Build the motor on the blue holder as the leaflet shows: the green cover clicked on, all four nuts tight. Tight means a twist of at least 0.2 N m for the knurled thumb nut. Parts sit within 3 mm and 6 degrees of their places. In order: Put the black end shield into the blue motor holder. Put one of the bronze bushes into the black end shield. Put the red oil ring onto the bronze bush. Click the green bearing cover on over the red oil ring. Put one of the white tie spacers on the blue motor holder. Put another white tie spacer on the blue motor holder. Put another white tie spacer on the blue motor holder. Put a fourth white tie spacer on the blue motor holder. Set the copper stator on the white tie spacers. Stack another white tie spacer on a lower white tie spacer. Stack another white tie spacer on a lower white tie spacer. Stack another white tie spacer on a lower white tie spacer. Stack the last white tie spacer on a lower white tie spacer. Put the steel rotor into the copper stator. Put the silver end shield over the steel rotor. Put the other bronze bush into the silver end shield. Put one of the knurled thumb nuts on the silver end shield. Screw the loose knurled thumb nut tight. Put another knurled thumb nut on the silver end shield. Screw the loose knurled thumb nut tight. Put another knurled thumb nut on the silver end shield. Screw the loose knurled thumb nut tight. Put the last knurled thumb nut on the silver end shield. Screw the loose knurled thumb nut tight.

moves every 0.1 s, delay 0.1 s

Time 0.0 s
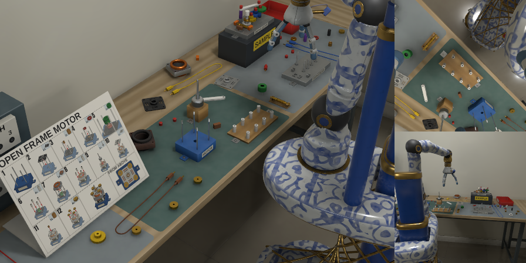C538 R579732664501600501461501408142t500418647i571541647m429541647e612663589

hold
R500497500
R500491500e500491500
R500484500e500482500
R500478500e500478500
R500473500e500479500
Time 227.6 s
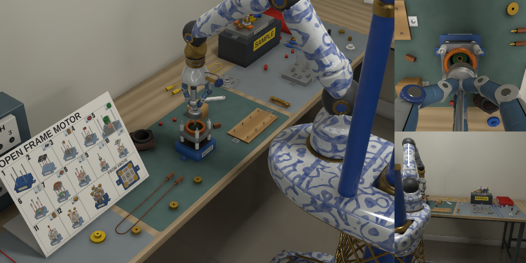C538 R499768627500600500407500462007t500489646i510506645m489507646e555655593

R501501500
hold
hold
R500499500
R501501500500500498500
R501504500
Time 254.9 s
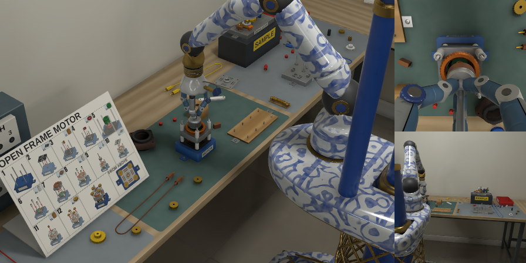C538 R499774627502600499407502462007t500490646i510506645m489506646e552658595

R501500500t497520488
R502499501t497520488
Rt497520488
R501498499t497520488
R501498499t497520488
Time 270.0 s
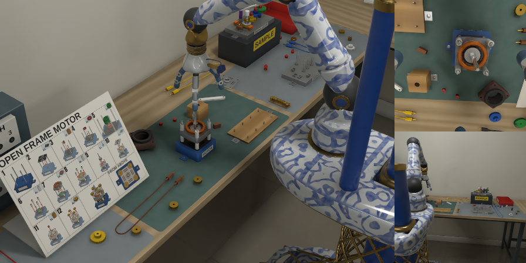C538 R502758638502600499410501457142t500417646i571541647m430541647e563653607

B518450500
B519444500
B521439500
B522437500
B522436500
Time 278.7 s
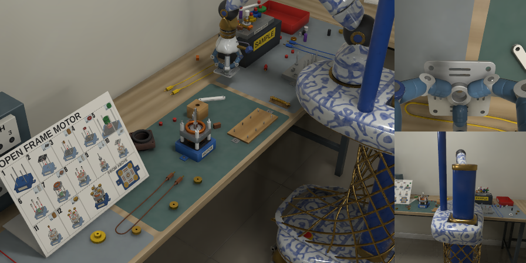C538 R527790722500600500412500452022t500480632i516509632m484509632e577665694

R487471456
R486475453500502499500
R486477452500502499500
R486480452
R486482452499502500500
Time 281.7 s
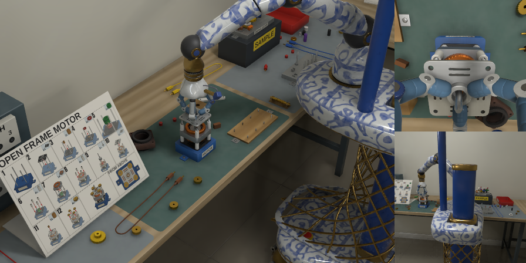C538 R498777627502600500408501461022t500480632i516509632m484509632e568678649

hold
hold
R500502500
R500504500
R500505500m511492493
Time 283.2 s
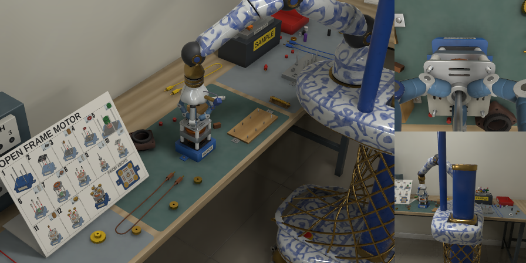C538 R499782626501600500408501461022t500480632i516509632m483508632e566681648

R500500500t500500499i499500500m501500500
Rt500499500i501500500m499500500
R500499500t500498500i502501500m499501500
Rt500498500i502501500m498501500
R500496500t500497500i502502500m498501500
R501482500t500496500i503502500m497502500
R501467502t500498500i504502500m497502500e510485500
R504459507500502500500i503502500m498502500
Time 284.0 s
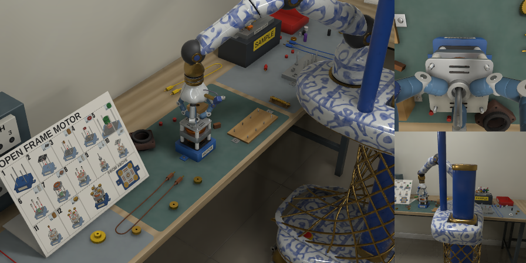C538 R499777626501600500408501461031t500474632i519511632m480510632e569677649

R508460514500503500500
R516471529500505500500
R523484541500508499500m499501500
R527492546500509499500
R529494546501509499500
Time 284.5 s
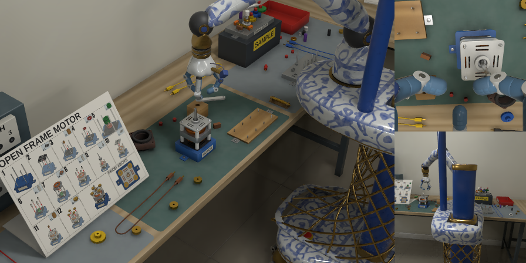C538 R506762641501600499405500470034t500474632i522512632m478512632e580662657

R531495545501509499500
R531497544500509499500
R533498543500509499500
R535498542501508499500
R537498541501508499500
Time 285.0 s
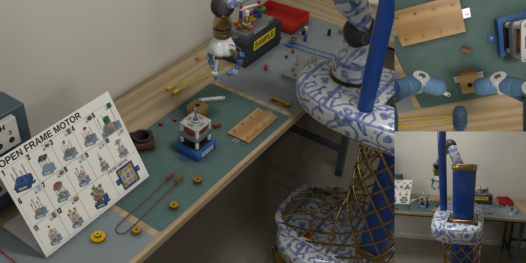C538 R524760665501600499401501487035t500474632i522512632m478512632e594651667

R537498539501509500500
R538498538501509500500
R540499536500508499500
R541500536500509499500
R540500537501509499500
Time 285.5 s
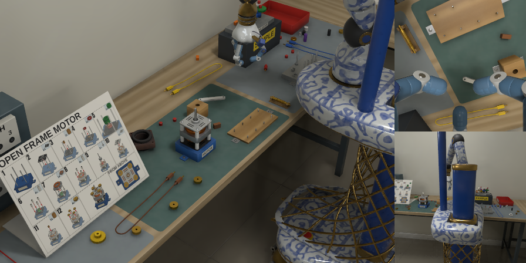C538 R543759684500600499400500501035t500474632i522512632m478512632e606645674

R535500539501508499500
R529501544500509499500
R525502547500509499500
R524502549501508499500
R526503547501508499500
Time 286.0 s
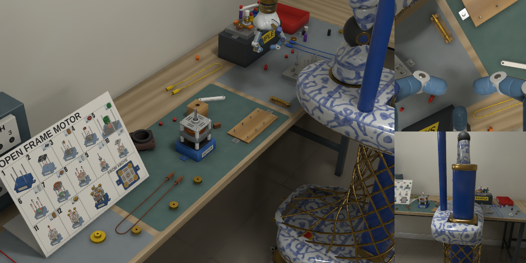C538 R563759709500600499402500520035t500474632i522512632m478512632e616642680

R529504545501509499500
R533505544501509499500
R536505542501509500500
R538506538501509500500
R540507534501509499500e496502509
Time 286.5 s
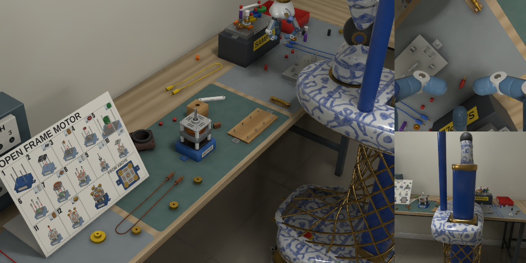C538 R580761733500600499407500536035t500474632i522512632m478512632e617643686

R543508531501508499500
R545509530501508500500
R543509532501509500500
R540510536501509499500
R535510541501509499500
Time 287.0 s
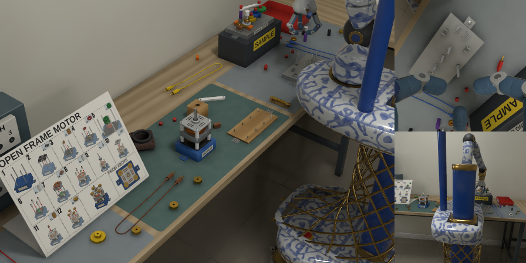C538 R602766748499600499413500549035t500474632i522512632m478512632e615644692

R531509544501508499500
R530509544501508499500
R531509544501509500500
R533510543501509500500
R534510542501509500500
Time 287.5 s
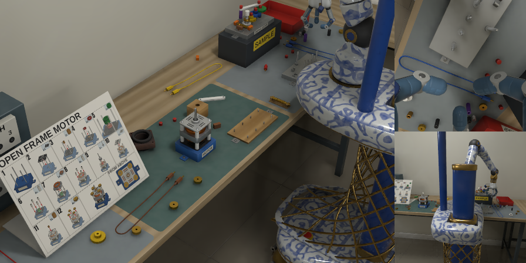C538 R622771773500600499423501564035t500474632i522512632m478512632e610655716

R535510540501509500500e504523535
R537511539501508499500
R537512538502508499500
R538514537502509500500
R539515535501509500500
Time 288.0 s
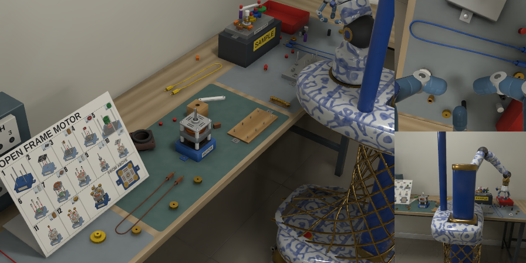C538 R642778794500600499435501576035t500474632i522512632m478512632e616669736

R539516532501508500500
R539520530501508500500
R537525528501508500500
R528531521501507500500
R518532513502506499500
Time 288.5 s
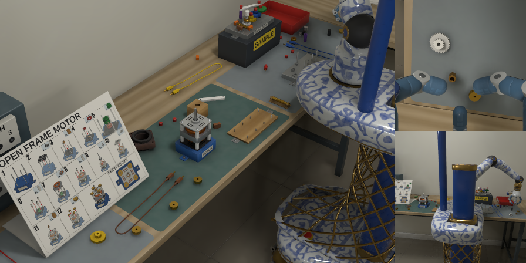C538 R663790810499600498447501585035t500474632i522513632m478512632e629687750

R508521507e503517508
R501507503501501500500e498507503
hold
R499500499
hold
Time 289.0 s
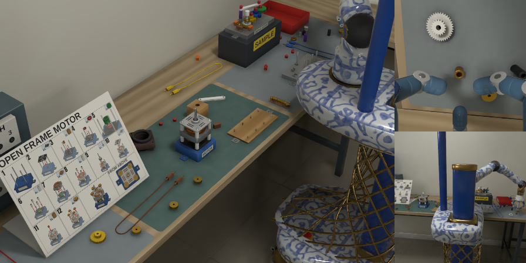C538 R666797813500600500451500587035t500474632i522513632m478512632e630692752

R499503500t500503500i498499500m502499500
R500516500t500502500i498499499m502499499
R501529499t500505498i493496497m506497497
R501529499t500500501i499499500m501500500
R500522499t500503499i495497498m505497498
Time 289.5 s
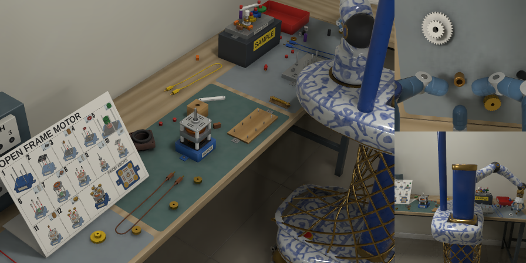C538 R666805812500600499451500587027t500478631i518510631m481511631e631698755

R500512499t500499501i502501502m499501502
Rt500499501
Ri503502502
hold
Rt500503500i498499500m502499500
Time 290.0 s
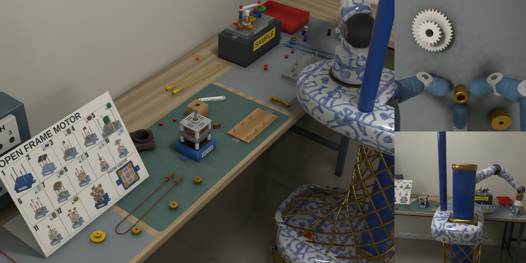C538 R667810812500600500451500587029t500477633i519511633m481511632e631699755

Rt500506500i496498500m504498500
hold
Rt500504500i496498500m504498500
Rt500504500i496497500m504497500
Ri496497500m504497500
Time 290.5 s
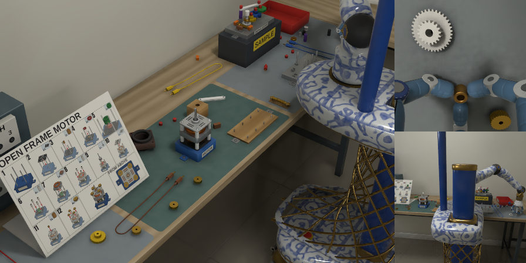C538 R667810812500600500451500587017t500484633i514508633m486509632e631699755

Rt500504500i496497500m504497500
Rt500504500i498499500m502499500
Rt500501499i497499498m502499498
Rt500503496i493497494m507496495
Rt500506494i489494491m510494492
Rt500507495m511494492
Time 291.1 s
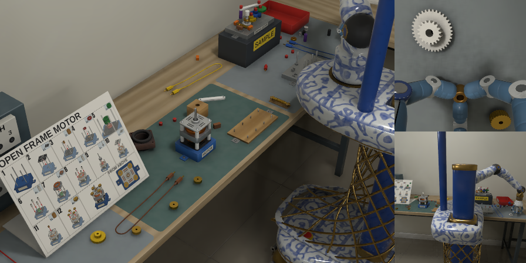C538 R667810812500600500451500587011t500487632i512506632m488507632e631699755

R500498500i491495494m510495493
R500487500
R498474499
R492463493
R485458487500501500500
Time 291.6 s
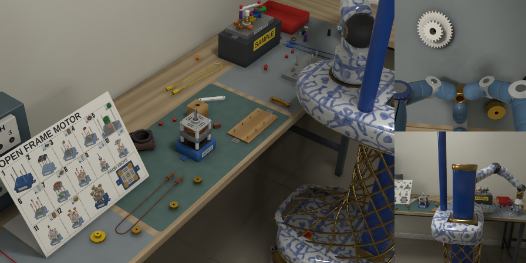C538 R666802812500600500451500587010t500487632i511506631m488507632e629691752

R476463479
R467471471499501500500e472465476
R462480467499501500500e470469474
R459486466499501500500
R459490466499502500500
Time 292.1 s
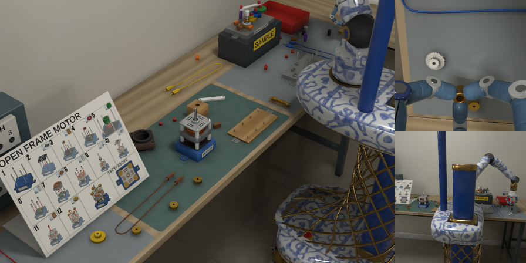C538 R650786798500600501453499588010t500487632i511506631m488507632e616672738

R458493465
R459495464
R458496464498501500500
R458497465e480486472
R458498465499501500500e481487471
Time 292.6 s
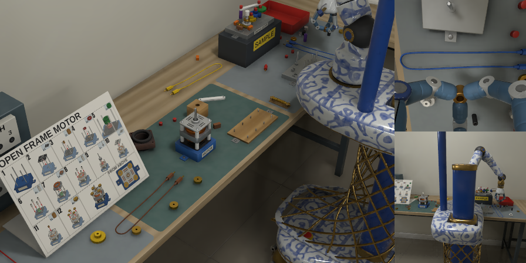C538 R627782779500600501455500589010t500487632i511506631m488507632e605661722

R459498465499501501500e484487471
R463497468499501501500
R477498480499501500500
hold
R500501500
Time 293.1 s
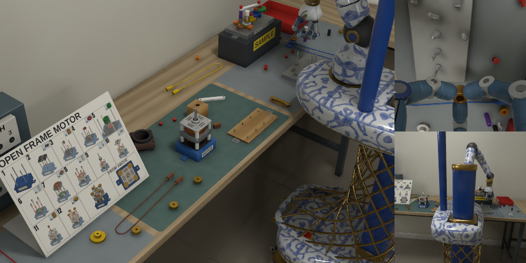C538 R609781764500600501456500590010t500487632i511506631m488507632e599656711

R500500500
hold
B500503500
B499508500
B497514500
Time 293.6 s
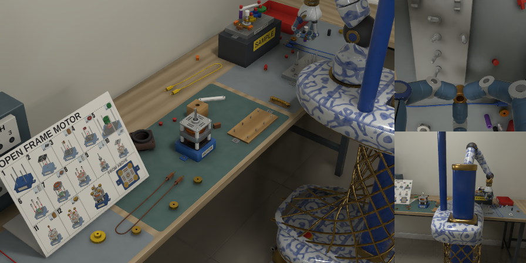C538 R609781764500600500456500590010t500487632i511506631m488507632e599657710

B497520500
B496525500
B495530500
B494534500
B494538500
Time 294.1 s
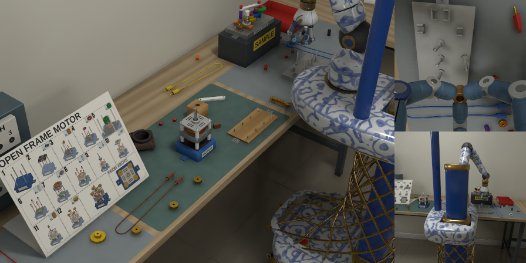C538 R603781752500600500456500590010t500487632i511506631m488507632e592657696

B494542500
B493546500
B492548500
B492548500
B492551499
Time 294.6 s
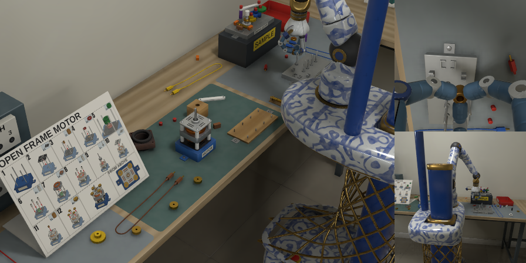C538 R591781730500600500456500590010t500487632i511506631m488507632e579657674

B492551500
Rm510494492 B492551500
B492549500
B492548500
B493544500
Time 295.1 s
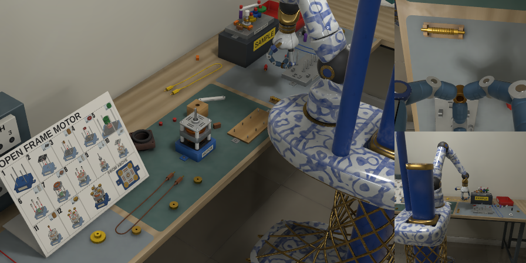C538 R577781706500600500456500590010t500487632i511506631m488506632e566657650

B493542499
B494538500
B495534500
B496529500
B496524500
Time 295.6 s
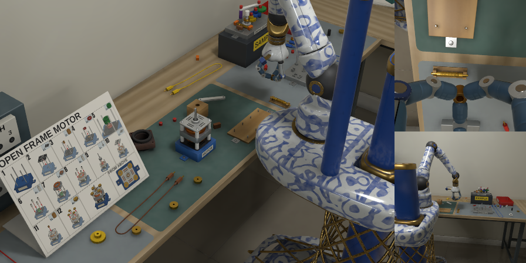C538 R567781687500600500456500590010t500487632i511506631m488506632e556657633

B497519500
B498513500
B499507500
hold
hold
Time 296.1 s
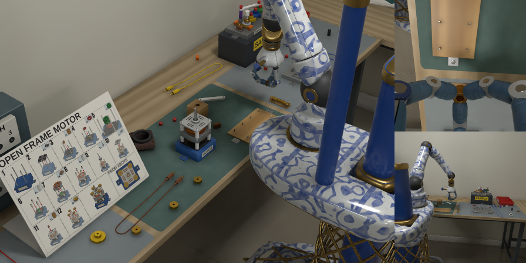C538 R563781680500600500456500590010t500487632i511506631m488506632e553657627

hold
hold
R484494486
R467488472500501500500
R460485465t500506497i492494495m511494492
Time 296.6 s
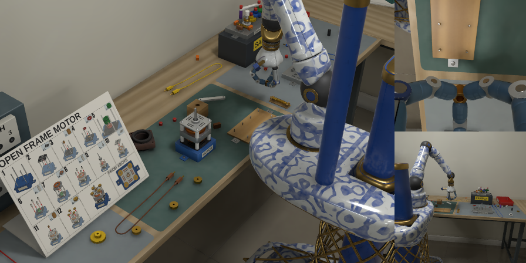C538 R559779677500600500456500590010t500487632i511506631m488506632e552654621

R460486466499501500500
R461486467499502500500
R460486466e499493468
R460486465499501500500
R460487466499501500500
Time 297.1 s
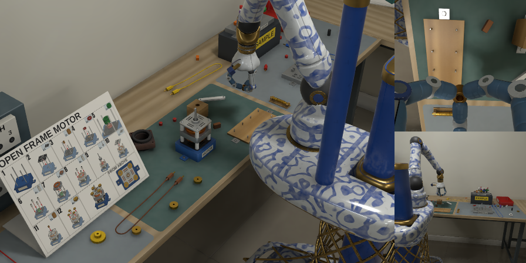C538 R536771658501600501459500591010t500487632i512505632m488506631e552649602

R461487467
R461487466499501500500
R460487466
R460488466499501501500t500506496i491496494m510494492e497501480
R460490467
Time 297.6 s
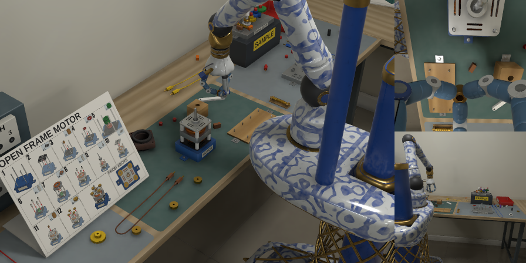C538 R514764639501600501460500592010t500487632i512505632m488506631e553648590

R462493468499501500500
R473502477
R483510486
R492509494500501501500
hold
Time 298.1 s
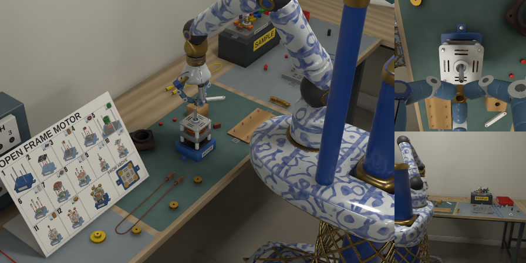C538 R499765627501600500462500592010t500487632i512505632m488506631e547651584

hold
hold
hold
R501501501
R502503502
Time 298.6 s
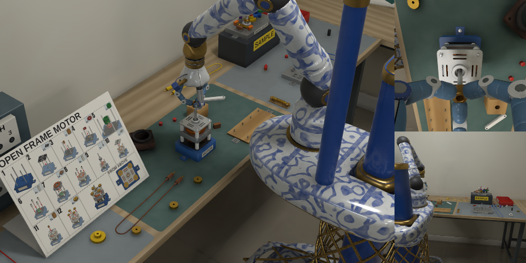C538 R499765626500600500462500593010t500487632i512505632m488506631e547651585

R501505502
R501505501
R501505501
R500505500
R500505500
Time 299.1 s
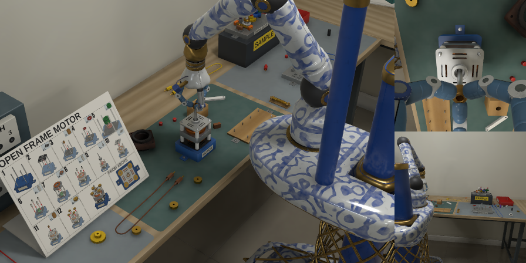C538 R499768627500600500462500593010t500487632i512505632m488506631e545652585

R500505500
R500505500
R500505500
R500505500
R500504500
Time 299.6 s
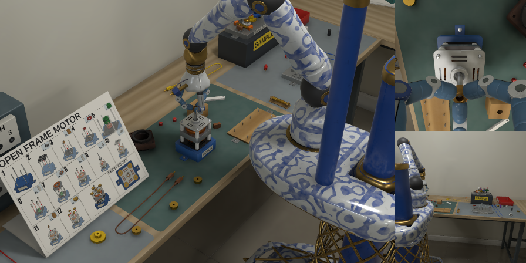C538 R499771627500600500462500593010t500487632i512505632m488506631e543653585

R500504500
R500505500
R500505501
R500505501i490497494
R500505500
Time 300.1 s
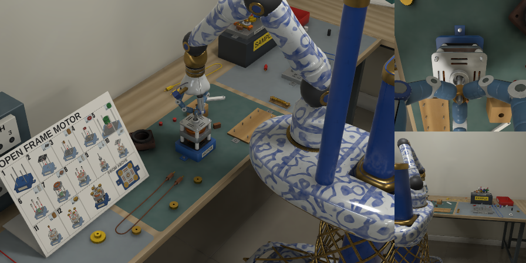C538 R499774627500600500462500593010t500487632i512506632m488506631e541654586

R500505499
R500505500
R500505501
R500505500
R500505500
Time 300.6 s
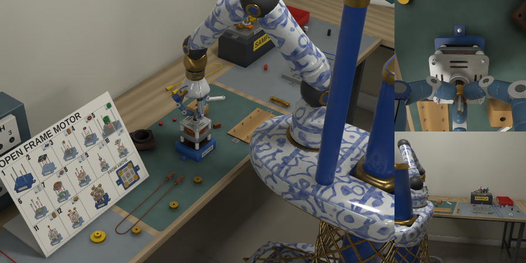C538 R499777627500600500462500593010t500487632i511506632m488506632e539655586

R500505500
R500505500
R500505500
R500500500
Rt500507496i492496496
